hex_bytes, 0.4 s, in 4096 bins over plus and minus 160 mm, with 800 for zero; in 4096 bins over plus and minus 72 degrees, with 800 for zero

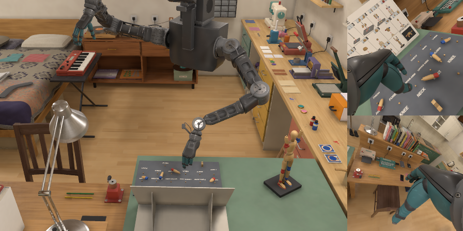R -482 576 1741, 0 100 0, -52 0 -85, 96, tips 15 -12 123, 21 106 124, 4 106 125, -13 107 122. L 64 1103 1315, -7 100 2, 35 1 93, 17, tips 15 -25 125, 15 -69 125, 6 -44 74, -10 -40 66. Base. Camera 1186, 0 52 85, 100 0 0

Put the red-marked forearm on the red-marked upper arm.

8008008008008008000008008008008008008008008008008008008009837C39D37DA7F4927D36800800800800800800800800800800800800800800800
